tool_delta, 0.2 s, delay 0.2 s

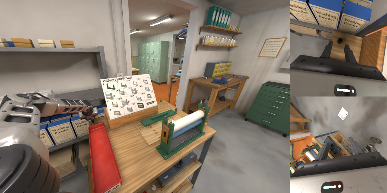R 451 206 -62, 29 88 38, -9 42 -90, 61. L -424 470 616, -29 82 49, 86 0 51, 38. Base. Head 37 25. Camera 535, 0 42 91, 100 0 0

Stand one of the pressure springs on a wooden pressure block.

R500499500 L502507544501500499500 B500500500 E500500
